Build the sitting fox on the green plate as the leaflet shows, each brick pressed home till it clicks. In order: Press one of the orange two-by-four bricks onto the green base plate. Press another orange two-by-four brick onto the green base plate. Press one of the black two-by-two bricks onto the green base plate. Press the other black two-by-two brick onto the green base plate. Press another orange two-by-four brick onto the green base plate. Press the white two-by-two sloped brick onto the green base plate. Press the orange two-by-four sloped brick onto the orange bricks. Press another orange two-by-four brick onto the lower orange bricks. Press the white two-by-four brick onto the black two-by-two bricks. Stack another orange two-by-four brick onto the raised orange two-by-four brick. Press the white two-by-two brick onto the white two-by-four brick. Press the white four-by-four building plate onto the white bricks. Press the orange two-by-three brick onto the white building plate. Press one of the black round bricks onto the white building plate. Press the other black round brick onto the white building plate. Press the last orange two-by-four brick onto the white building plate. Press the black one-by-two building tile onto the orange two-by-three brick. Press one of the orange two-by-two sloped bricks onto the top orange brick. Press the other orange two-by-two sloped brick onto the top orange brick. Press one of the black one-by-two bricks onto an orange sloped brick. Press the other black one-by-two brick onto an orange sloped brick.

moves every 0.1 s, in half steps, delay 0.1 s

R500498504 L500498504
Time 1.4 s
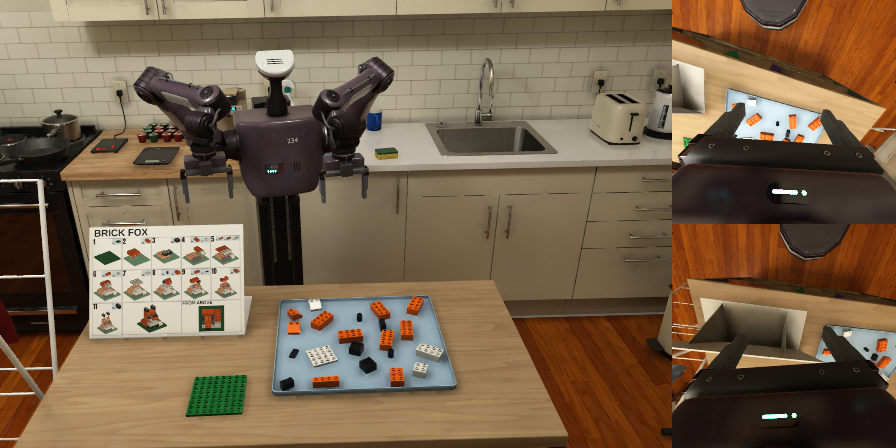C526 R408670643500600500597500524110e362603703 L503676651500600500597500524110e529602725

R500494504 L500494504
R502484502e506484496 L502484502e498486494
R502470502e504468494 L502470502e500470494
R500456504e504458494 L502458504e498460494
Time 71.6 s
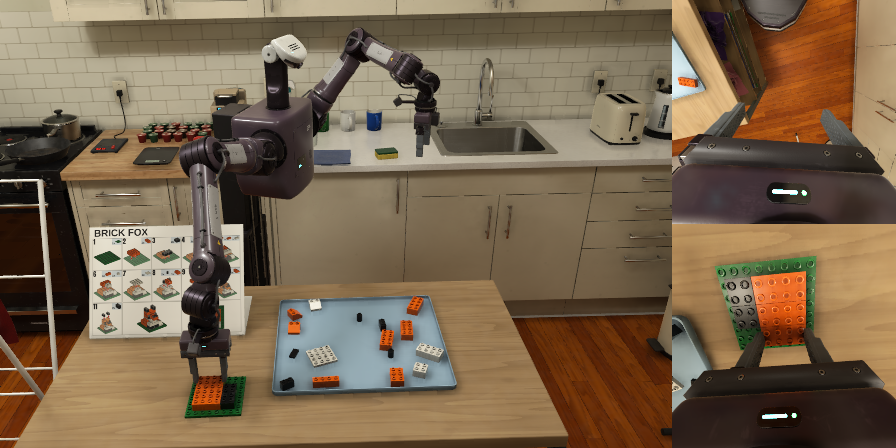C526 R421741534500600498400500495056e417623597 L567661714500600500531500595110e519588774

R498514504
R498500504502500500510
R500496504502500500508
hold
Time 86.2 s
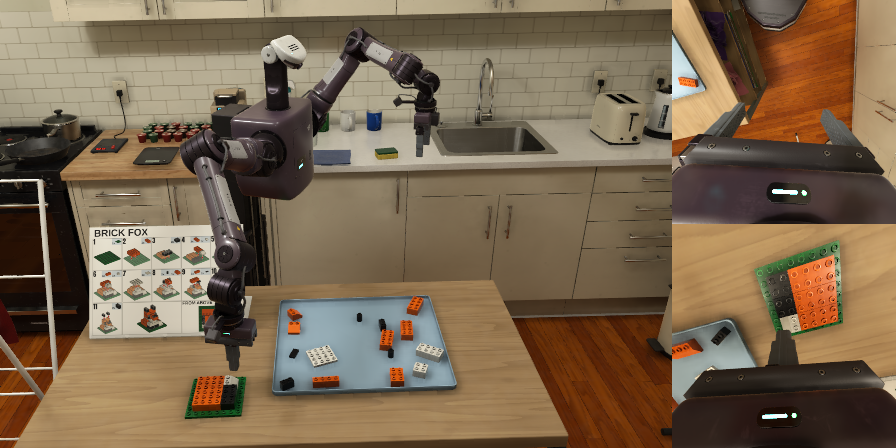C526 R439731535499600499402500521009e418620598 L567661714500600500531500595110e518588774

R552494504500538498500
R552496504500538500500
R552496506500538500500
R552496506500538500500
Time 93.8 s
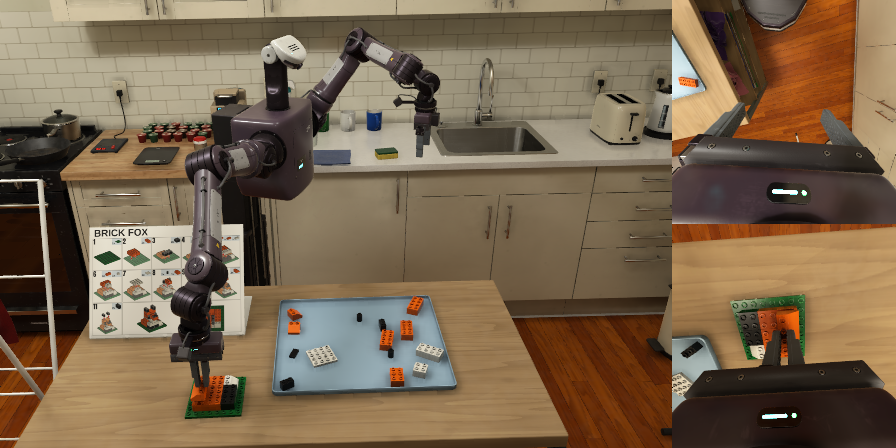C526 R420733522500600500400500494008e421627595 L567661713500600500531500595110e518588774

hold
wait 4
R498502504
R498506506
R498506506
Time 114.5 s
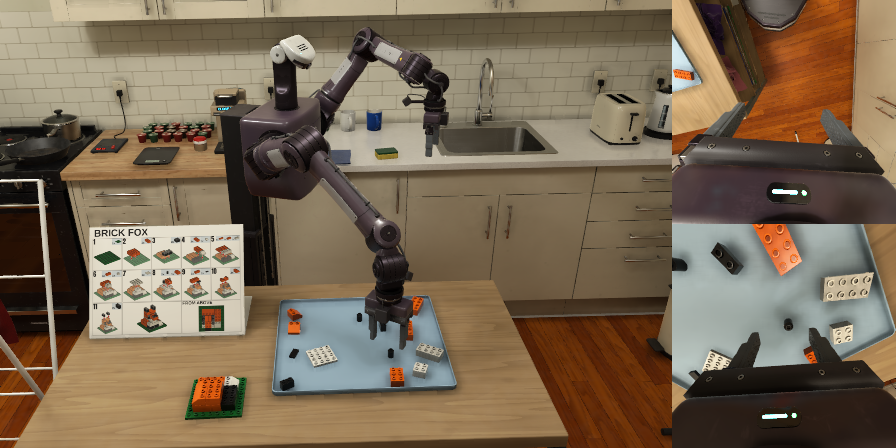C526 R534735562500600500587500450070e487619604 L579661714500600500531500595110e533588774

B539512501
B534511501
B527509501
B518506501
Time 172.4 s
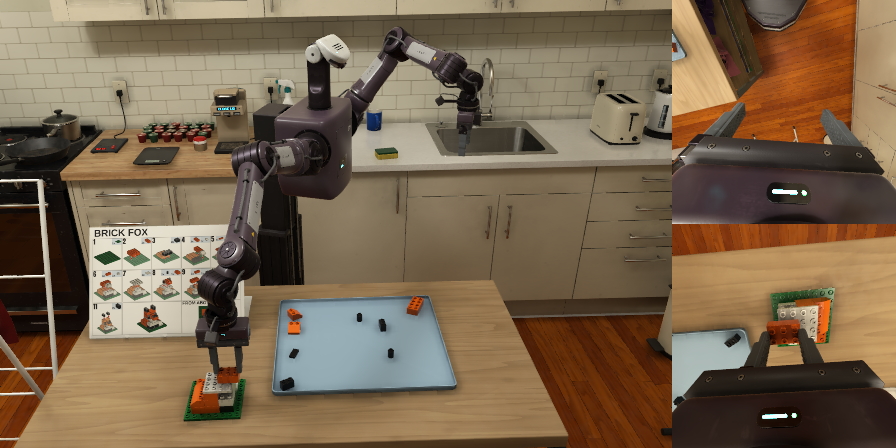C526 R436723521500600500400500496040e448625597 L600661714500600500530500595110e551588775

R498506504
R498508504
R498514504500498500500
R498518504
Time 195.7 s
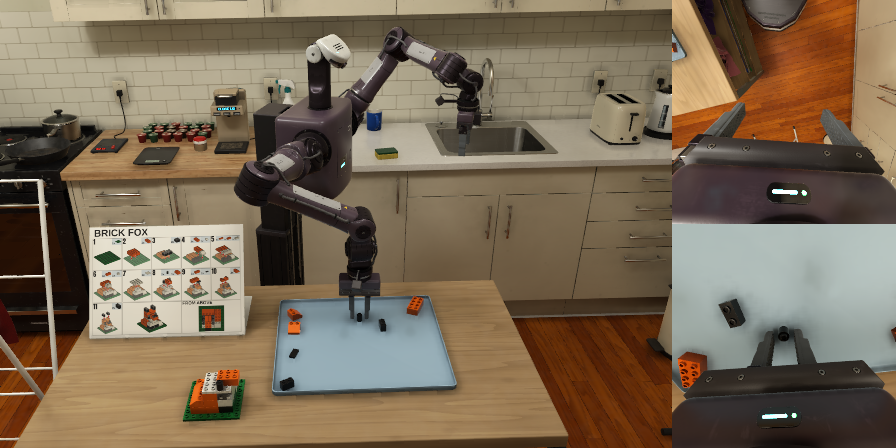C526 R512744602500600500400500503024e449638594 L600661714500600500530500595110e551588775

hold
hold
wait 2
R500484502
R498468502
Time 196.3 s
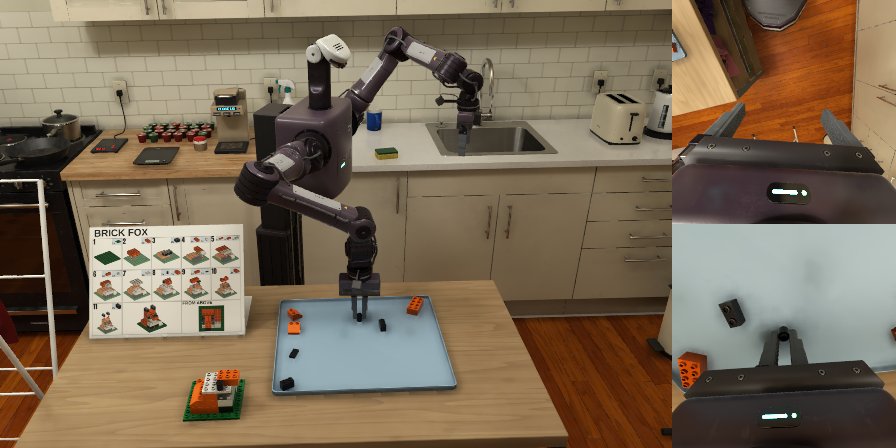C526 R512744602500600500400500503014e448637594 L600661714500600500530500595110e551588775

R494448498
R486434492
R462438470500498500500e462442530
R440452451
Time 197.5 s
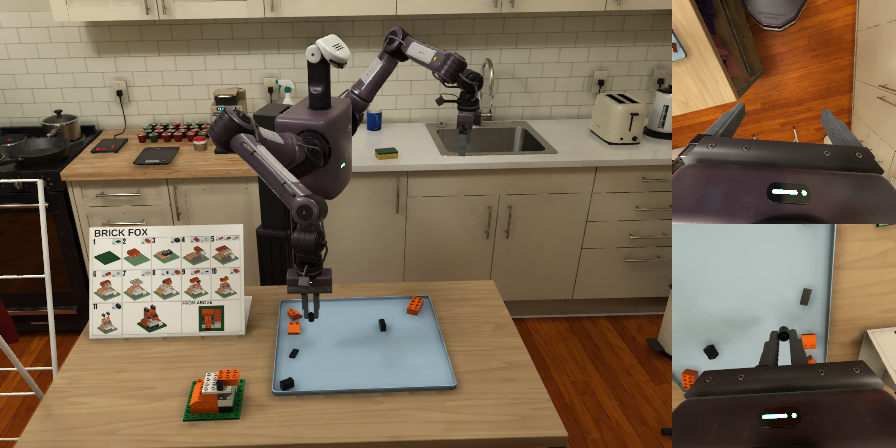C526 R476722570500600500400500500014e432609615 L600661714500600500530500595110e551588775

R417482429
R417482429
R417482429498498500500
R419482431
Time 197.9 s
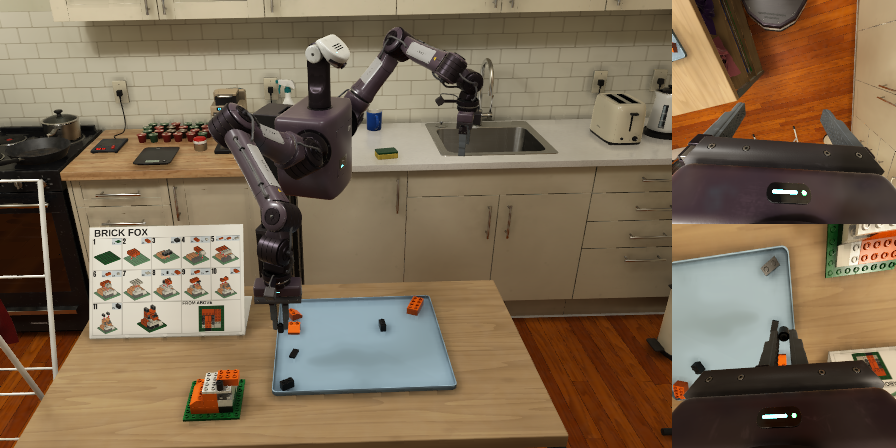C526 R458718553500600500400500499014e434608614 L600661714500600500530500595110e551588775

R419482431500498502500
R421484431
R427494437498498500500
R435502445
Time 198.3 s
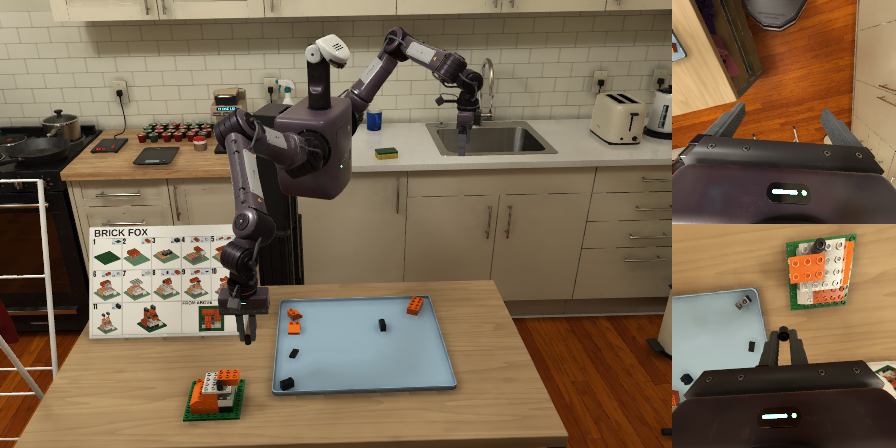C526 R443715539500600501400500497014e438611609 L600661715500600500530500595110e551588775

R450516460
R466528474
R484532488
R496526498
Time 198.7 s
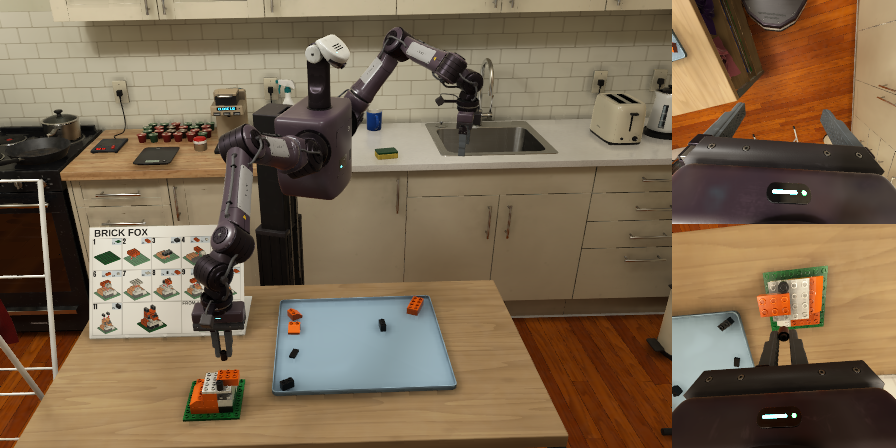C526 R432719529500600500400501497014e441618603 L600661714500600500530500595110e551588775

R500520502
R500514504
R498508504
hold
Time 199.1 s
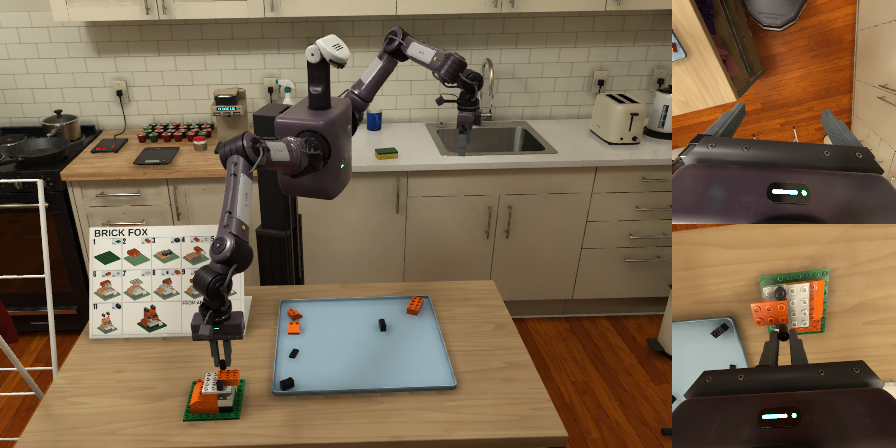C526 R432724529500600500400500497014e440622602 L600661715500600500530500595110e551588775

hold
hold
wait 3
R498498500
R498500496
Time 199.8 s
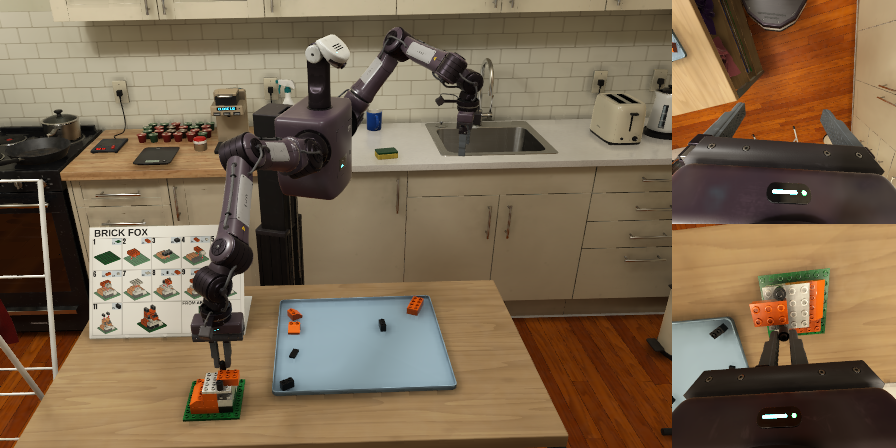C526 R431725529500600500400500497014e441622602 L600661714500600500530500595110e551588775

R500500496
R500500496
R500504500500498500500
R498506502
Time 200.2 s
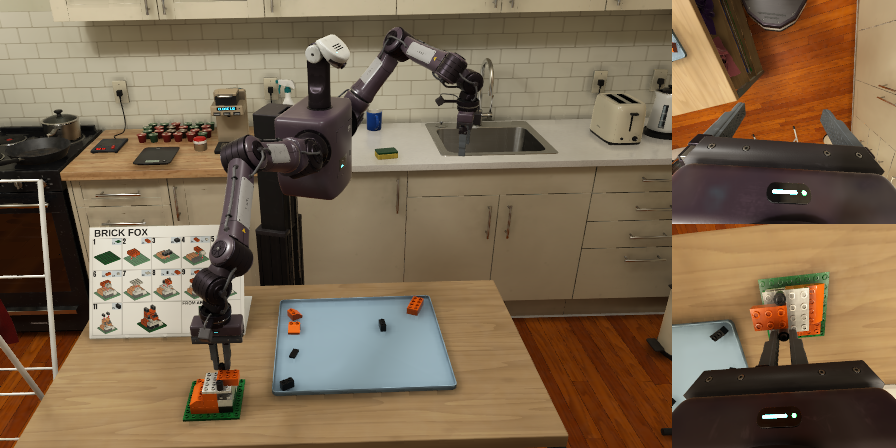C526 R431726527500600500400500496014e442624601 L600661714500600500530500595110e551588775

R498506502
R498506502
R498510504
R498512504
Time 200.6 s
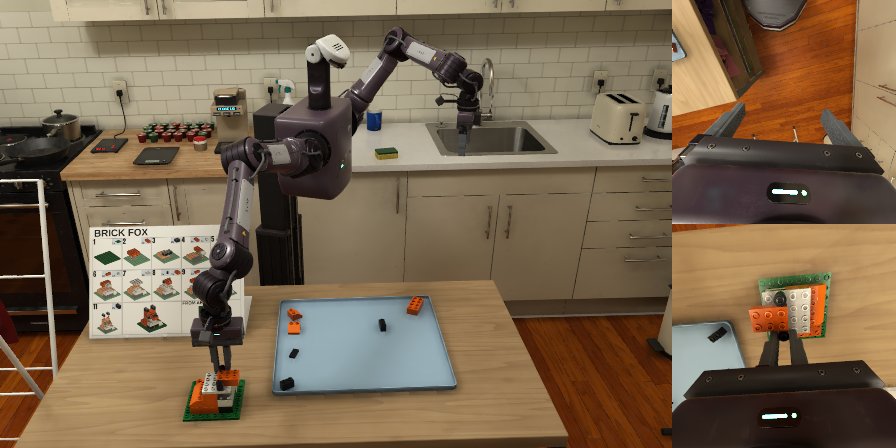C526 R431727527500600500400500496014e442624600 L600661715500600500530500595110e551588775

R498510504
hold
hold
R500502504
R500498504502500500510
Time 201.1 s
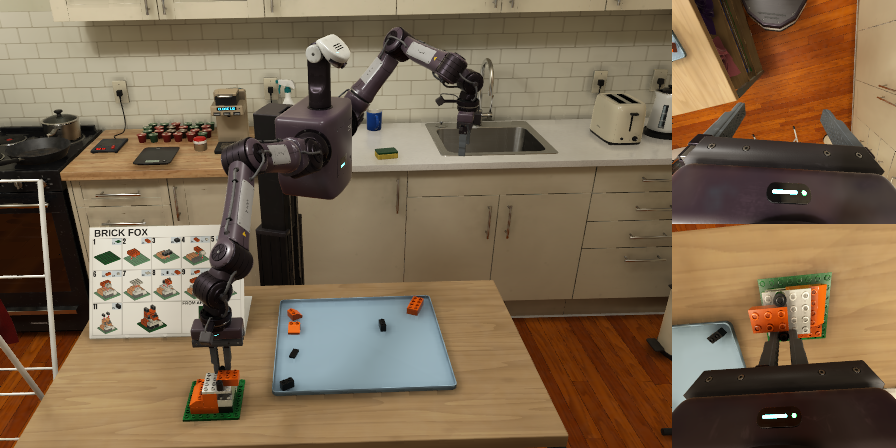C526 R431727527500600499400500496014e441625600 L600661715500600500530500595110e551588775

R500496504
hold
R498496504
R498494504
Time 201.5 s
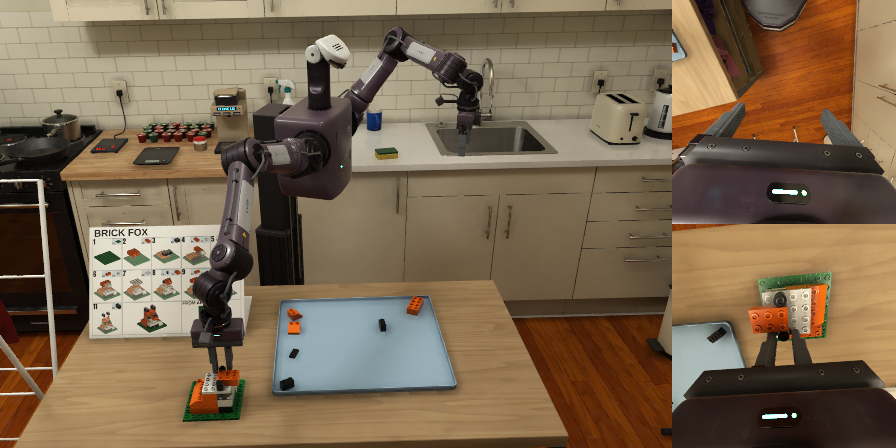C526 R431727527500600500400500496024e442624600 L600661714500600500530500595110e551588775

R498484502
R500470504
R506454508498496500500
R520446518498490500540
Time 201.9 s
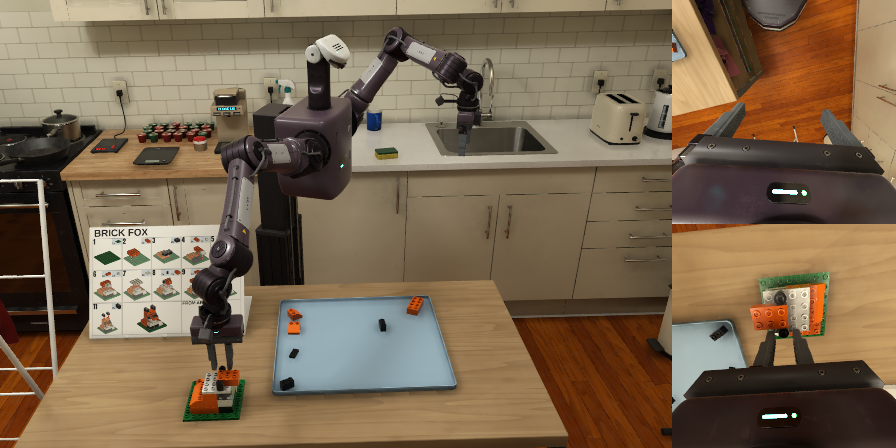C526 R432723528500600500400500496024e441620602 L600661714500600500530500595110e551588775

R544458538500484500540e494460522
R569478553500480500540
R583494561500478500540
R585504565502478500540
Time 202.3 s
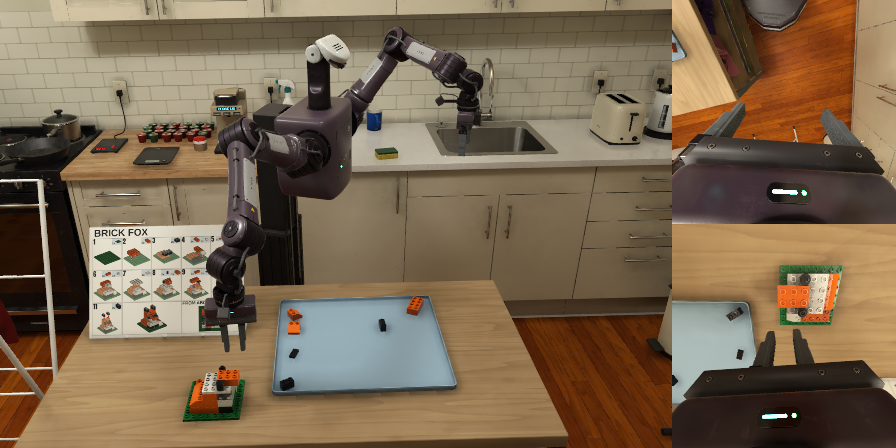C526 R441716534500600499401500485031e440613607 L600661715500600500530500595110e551588775

R587508567502478500500
R587508567500478500500
R587506567500478498500
R587506567500478498500
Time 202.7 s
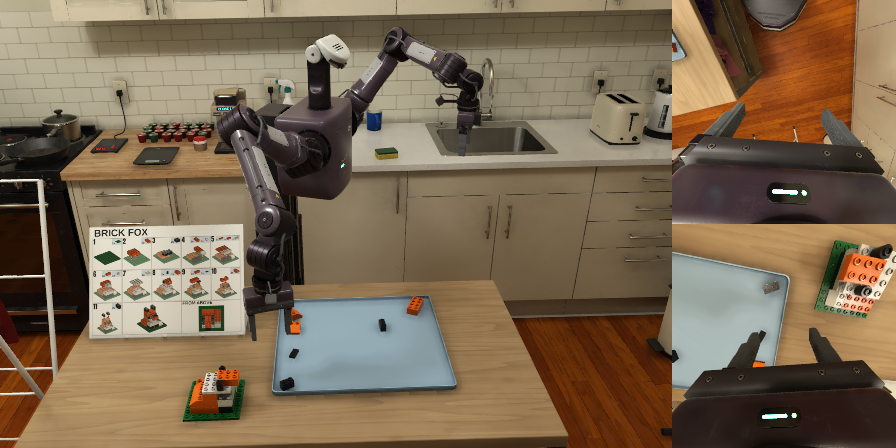C526 R463718550499600500406499466071e439606612 L600661714500600500530500595110e551588775

R587508565500478500500
R587508565500478500500
R589508565502478500500
R589506567502478500500
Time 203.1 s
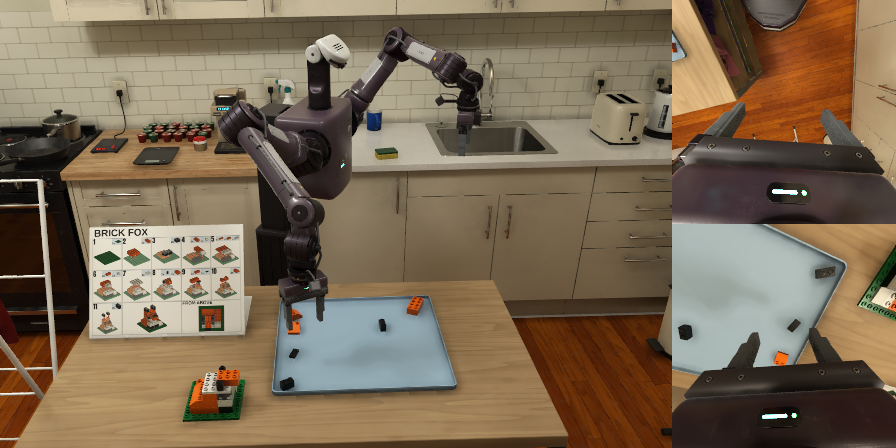C526 R482719564500600499413499451071e441606611 L600661715500600500530500595110e551588775

R587508567500478498500
R587506567500478498500
R587506565500478500500
R587508565500476500500
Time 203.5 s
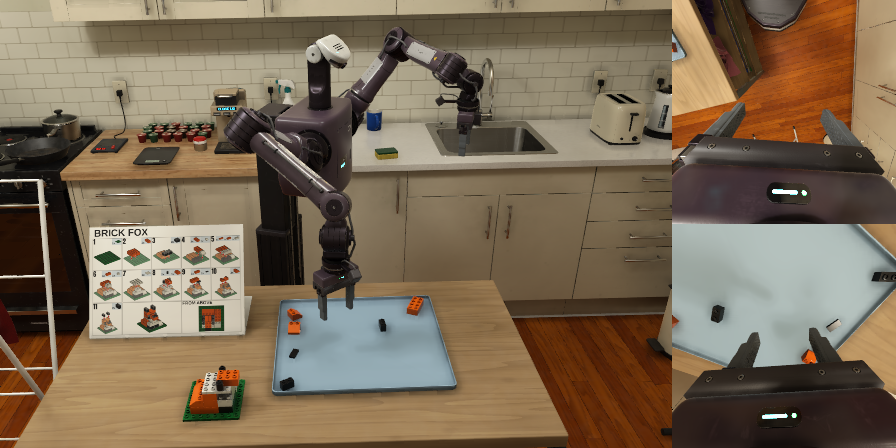C526 R502721578500600500422500437071e446611605 L600661714500600500530500595110e551588775

R587508567500476500500e540558454
R585508565500478500500e546566454
R575506557500482500500e548564460
R562504547500484498500e548546472
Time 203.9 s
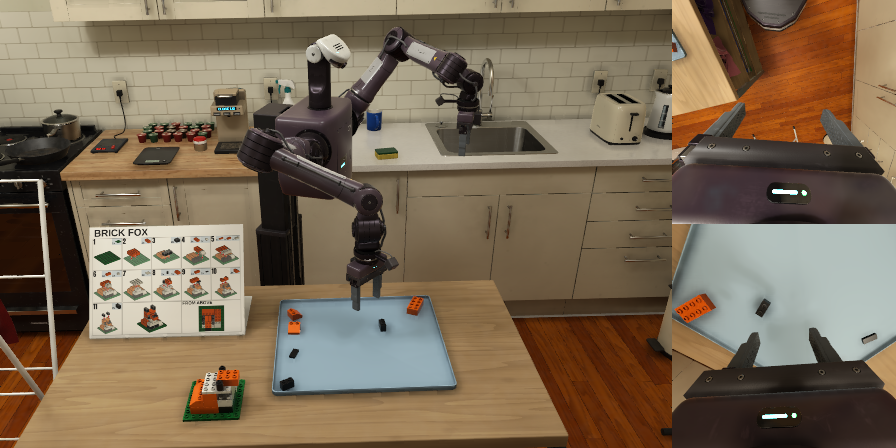C526 R519723590499600499433499426071e453620598 L600661714500600500530500595110e551588775

R560500543500484498500e566498489
R570502551500482498500e596456505
R583506563502480498500e614450515
R583514565502478500500e616464521
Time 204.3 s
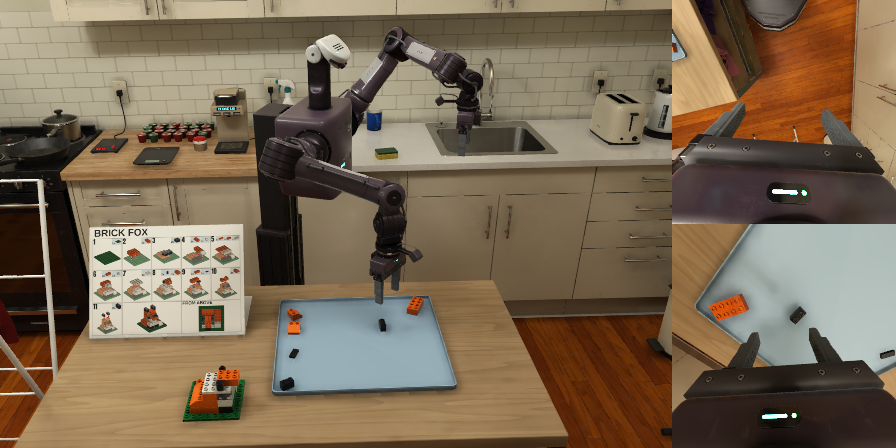C526 R536725602500600499445499417071e474618596 L600661714500600500530500595110e551588775

R577520561500478500500e608482523
R560530547500482498500e590498521
R542540536502486498500
R520538520502490498500
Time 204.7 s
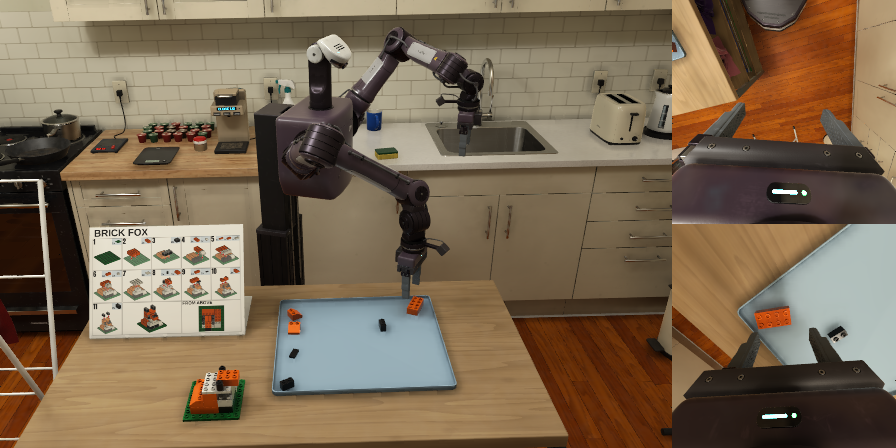C526 R551731613499600500457499410071e494617600 L600661715500600500530500595110e551588775

R506530508
R500516500
R498502500
hold
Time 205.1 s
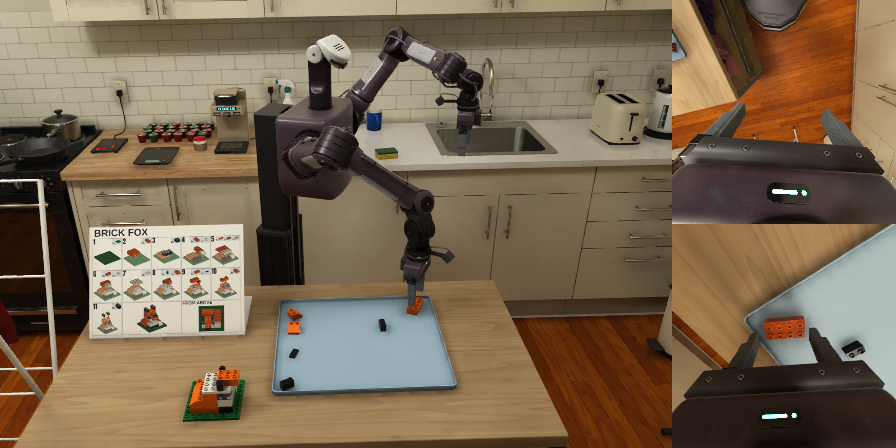C526 R553736615500600500460500408071e496618600 L600661714500600500530500595110e551588775

R498498502
hold
hold
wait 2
R498506502
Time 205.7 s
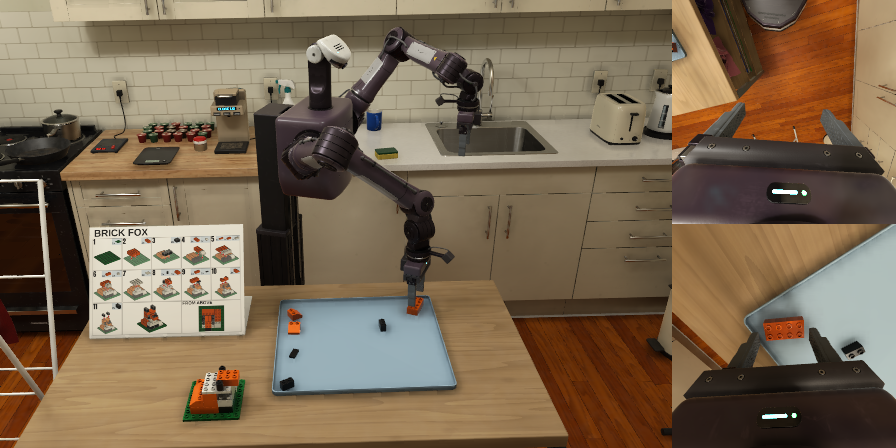C526 R553736615500600500460500408071e496618600 L600661714500600500530500595110e551588775

R498514502
R498518502
R498516502
hold
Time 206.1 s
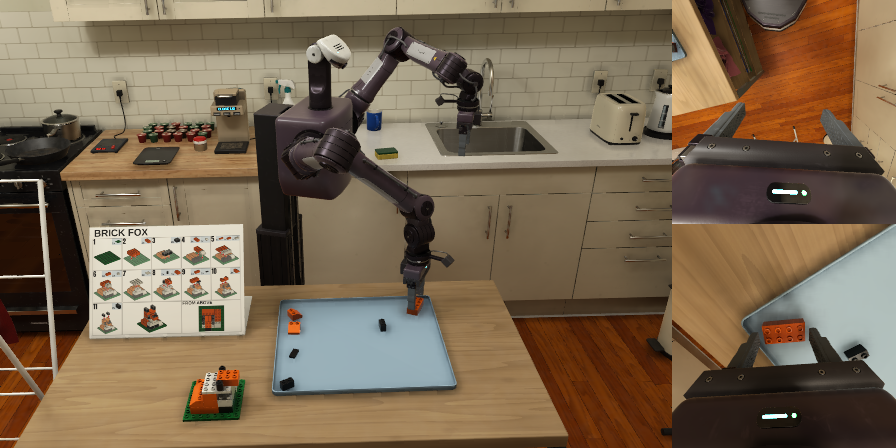C526 R553740614500600500460500408071e498620600 L600661714500600500530500595110e551588775

R498502502
R498498504500498500460
R498498502500498500460
R500498502498500500460
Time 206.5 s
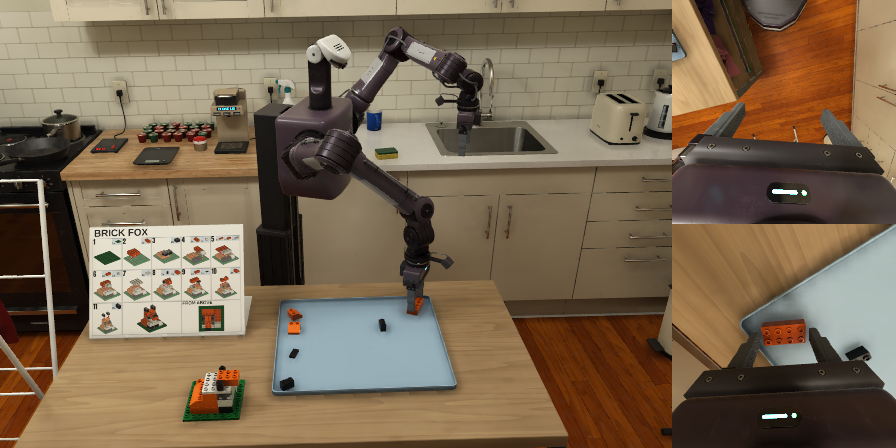C526 R553741615500600500461500408071e498620600 L600661714500600500530500595110e551588775

hold
R498498502500500500460
R498498502500500500490
R498498502500500500490
